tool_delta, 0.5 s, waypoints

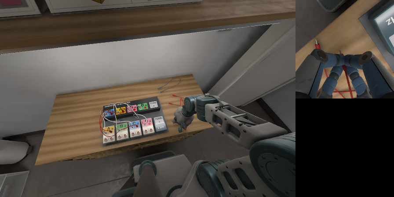R 205 639 196, 0 100 0, -32 0 95, 3, tips 0 -10 154, 7 0 157, 0 12 158, -16 0 160. Base. Head 78 60. Camera 696, 0 87 50, 100 0 0

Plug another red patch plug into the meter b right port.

R500500476500500500497t500517490i469500476m500464474r540500472 B500500500
